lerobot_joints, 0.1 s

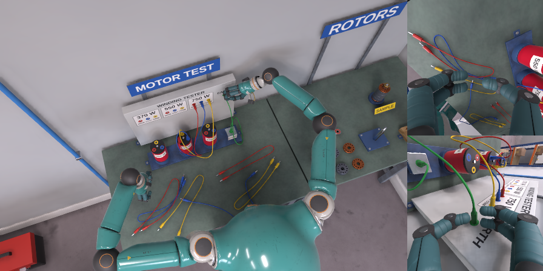R joints 115 59 -78 62 139 -61 -67, 680 -83 252, 17 76 -62, -3 64 77, 15, tips 0 -17 130, 12 15 130, -12 15 131. L joints 130 113 -99 121 -72 81 5, 405 380 169, 7 -11 -99, 88 -46 12, 22, tips 0 20 129, 12 -19 130, -12 -19 130. Torso joints 393. Base. Camera -72 202 1548, 42 -8 -90, -30 -95 -5
{"right_j1.pos": 115.4, "right_j2.pos": 58.6, "right_j3.pos": -77.6, "right_j4.pos": 62.2, "right_j5.pos": 139.5, "right_j6.pos": -61.5, "right_j7.pos": -67.0, "right_grip.pos": 12, "right_thumb_x.pos": 0.0, "right_thumb_y.pos": -16.7, "right_thumb_z.pos": 129.6, "right_index_x.pos": 11.5, "right_index_y.pos": 15.2, "right_index_z.pos": 130.5, "right_middle_x.pos": -11.5, "right_middle_y.pos": 15.4, "right_middle_z.pos": 130.5, "left_j1.pos": 129.9, "left_j2.pos": 112.8, "left_j3.pos": -99.0, "left_j4.pos": 120.6, "left_j5.pos": -71.6, "left_j6.pos": 81.0, "left_j7.pos": 5.0, "left_grip.pos": 18, "left_thumb_x.pos": 0.0, "left_thumb_y.pos": 20.0, "left_thumb_z.pos": 129.3, "left_index_x.pos": 11.5, "left_index_y.pos": -19.2, "left_index_z.pos": 130.4, "left_middle_x.pos": -11.5, "left_middle_y.pos": -19.2, "left_middle_z.pos": 130.4, "t1.pos": 393.4, "forward.pos": 0.0, "left.pos": 0.0, "turn_left.pos": 0.0}

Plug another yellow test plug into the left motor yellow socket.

{"right_j1.pos": 115.6, "right_j2.pos": 63.0, "right_j3.pos": -77.0, "right_j4.pos": 67.1, "right_j5.pos": 139.3, "right_j6.pos": -62.0, "right_j7.pos": -65.2, "right_grip.pos": 18, "right_thumb_x.pos": 0.0, "right_thumb_y.pos": -20.5, "right_thumb_z.pos": 129.6, "right_index_x.pos": 11.5, "right_index_y.pos": 19.0, "right_index_z.pos": 130.3, "right_middle_x.pos": -11.5, "right_middle_y.pos": 19.2, "right_middle_z.pos": 130.4, "left_j1.pos": 127.3, "left_j2.pos": 110.4, "left_j3.pos": -98.6, "left_j4.pos": 121.1, "left_j5.pos": -74.6, "left_j6.pos": 80.6, "left_j7.pos": -11.7, "left_grip.pos": 18, "left_thumb_x.pos": 0.0, "left_thumb_y.pos": 20.5, "left_thumb_z.pos": 129.5, "left_index_x.pos": 11.5, "left_index_y.pos": -19.3, "left_index_z.pos": 130.3, "left_middle_x.pos": -11.5, "left_middle_y.pos": -19.2, "left_middle_z.pos": 130.3, "t1.pos": 393.4, "forward.pos": 0.2, "left.pos": 0.0, "turn_left.pos": 0.0}
